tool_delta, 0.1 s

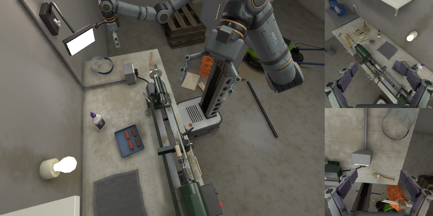R -308 674 906, 0 100 0, -31 0 95, 106. L 92 348 258, -40 70 -59, -86 -6 51, 106. Camera 954, -2 86 51, 100 2 0

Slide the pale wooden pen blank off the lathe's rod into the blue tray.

R500500500500500500500 L485506590515502477500
